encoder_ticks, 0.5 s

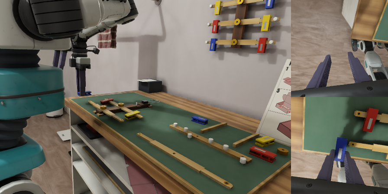R joints 103 -16 -107 79 -73 73 105, 354 149 66, 0 0 -100, -24 -97 0, 24. L joints 93 71 -86 99 99 -109 -148, 378 406 140, -24 -1 -97, 5 -100 0, 45. Torso joints 341. Base. Camera -180 -663 279, 76 61 -23, 63 -78 4
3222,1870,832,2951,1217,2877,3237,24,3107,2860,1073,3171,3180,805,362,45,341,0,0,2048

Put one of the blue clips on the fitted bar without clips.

3196,1892,792,2998,1183,2832,3265,17,3107,2860,1073,3172,3180,805,362,45,341,0,0,2048
